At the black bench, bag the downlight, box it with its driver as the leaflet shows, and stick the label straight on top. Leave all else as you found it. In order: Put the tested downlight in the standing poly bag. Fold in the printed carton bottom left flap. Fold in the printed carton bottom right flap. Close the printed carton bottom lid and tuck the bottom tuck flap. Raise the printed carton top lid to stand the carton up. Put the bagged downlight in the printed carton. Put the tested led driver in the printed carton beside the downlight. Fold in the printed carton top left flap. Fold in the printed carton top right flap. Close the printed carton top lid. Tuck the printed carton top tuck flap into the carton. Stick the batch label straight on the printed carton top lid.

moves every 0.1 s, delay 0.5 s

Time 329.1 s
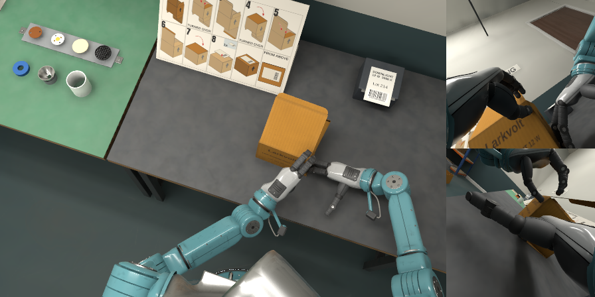C571 R569819336465592519419460542055t619518557i521588625m504587625e604761254 L552785336563537568474593473030t515476624i521431625m504430625e453781263

Ri500495501m499497502
Ri500496500
Ri500497499m498498501 L500501502
Ri500499499m498499500 L501501503
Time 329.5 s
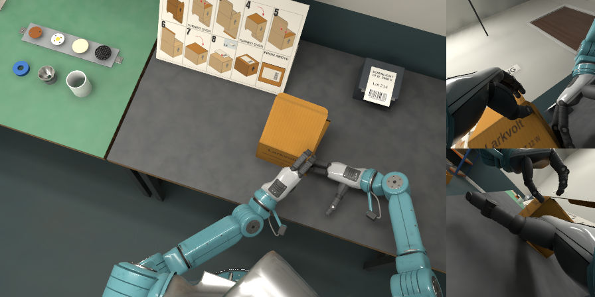C571 R569819336464591519419459542055t619518557i521587625m504587625e604761254 L552785337563538568474593472031t515476624i521431625m504430625e453781263

Ri500501498m498500499
Ri501502499
Ri501502499m499500498
Ri501502501m500499499
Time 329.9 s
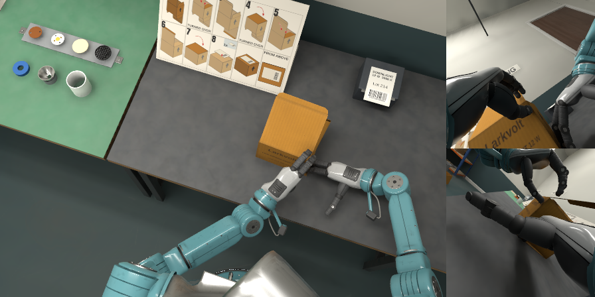C571 R569819336464591520419459542053t619518557i521585626m504586626e604761254 L552785337563538568475593472030t515476625i521431625m504430625e453781263

Ri501498502m501497501
Ri500493502m502495502 L500500501
Ri500493502m503493503
Ri499491501m503493503
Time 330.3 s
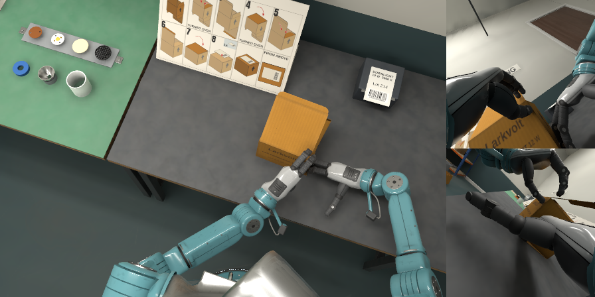C571 R569819336464591519419459542055t619518557i521588624m503588624e604761254 L552785337563538568474593472030t515476624i521431625m504430625e453781264

Ri498492501
Ri498494499
R500509497498500498500i498498499m500496500
Ri498504498m499498498
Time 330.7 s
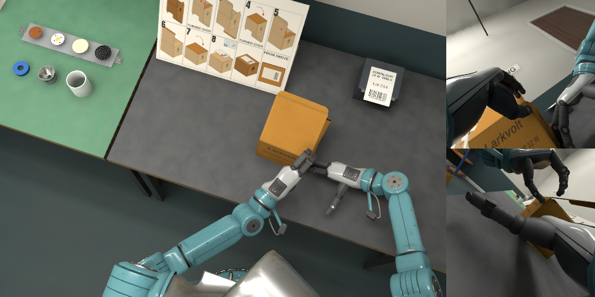C571 R569819336464591520419459542054t619518557i522587626m504587625e604761254 L552785337563538568474593472030t515476624i521431625m504430625e453781264

Ri500505498m497501497
Ri502507498m496501497
Ri503506499m496499498
Ri504504501m498496500
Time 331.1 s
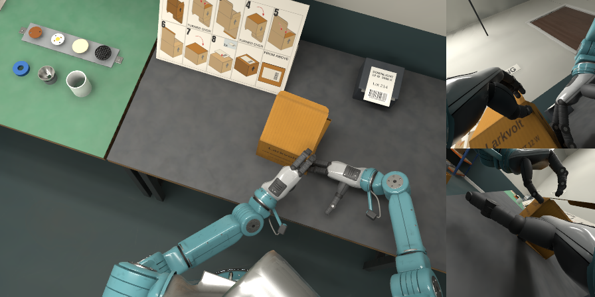C571 R569819337464591520419459542051t619518557i520583626m506586627e604761254 L552785337563538568475593472030t515475624i521431625m504430625e453781264

R500504500i503498502m500494503
Ri501494502m502493503
Ri499494502m504493503
Ri498497500m505493503
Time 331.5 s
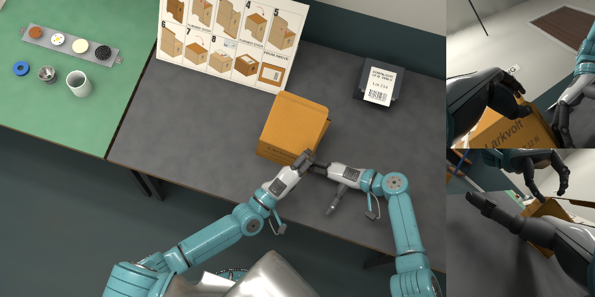C571 R569820336464591519419459542056t619518557i521589624m502589623e603762254 L552785337563538568474593473030t515475624i521431625m504430625e453781264

Ri496499500m505493503
Ri495500498
Ri497501499m502493500
Ri501501499m499494498
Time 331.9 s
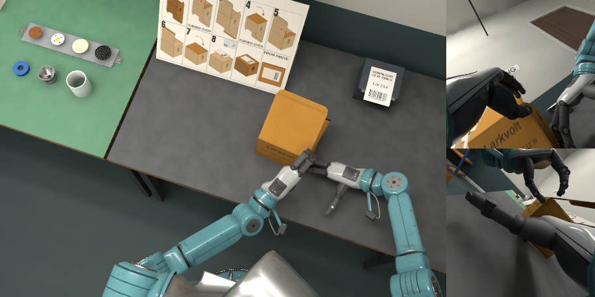C571 R569819336464591520419459542054t619518557i523587626m503587625e604761254 L552785337563538568474593472030t515475624i521431625m504430625e453781264

Rm497497498
Ri502501500m495498497
Rm495497497
Rm496496498
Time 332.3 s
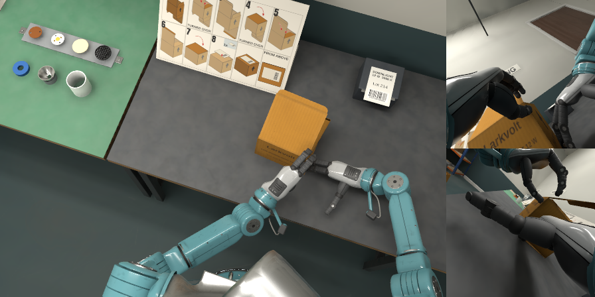C571 R569819337464591520420459543053t619518557i519585625m507587627e604761254 L552785337563538568474593472030t515475624i521431625m504430625e453781264

Ri501500501m498494500
Rm502494503
Ri501498502m505493503
Rm506493503
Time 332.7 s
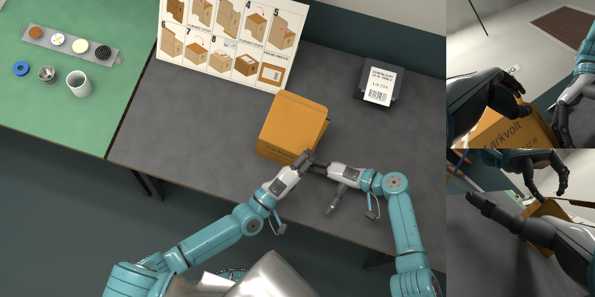C571 R568820336464591520419459542055t619518557i521587625m502588624e603762254 L552785337563538568474593472030t515475624i521431625m504430625e453781264

Ri500498500m506494503
Ri499499499m506495503
Ri498502498m504496502
Ri499502499m501497500
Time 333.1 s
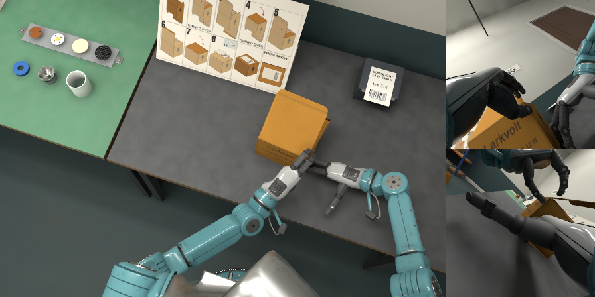C571 R569819336464591520419459542054t619518557i522587626m502586625e604761254 L552785337563537568475593473030t515475624i521431625m504430625e453781264

Rm497497498
Rm494500497
Rm494500497
Rm494498498
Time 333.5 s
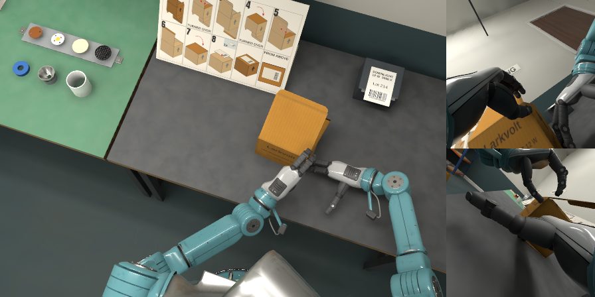C571 R569819337464591520420459543053t619518557i521585626m508586627e604761254 L552785337563538568474593472030t515475624i521431625m504430625e453781264

Ri501499500m496496499
Ri501498501m499494502
Ri502497501m504493503
Ri501496501m506493503
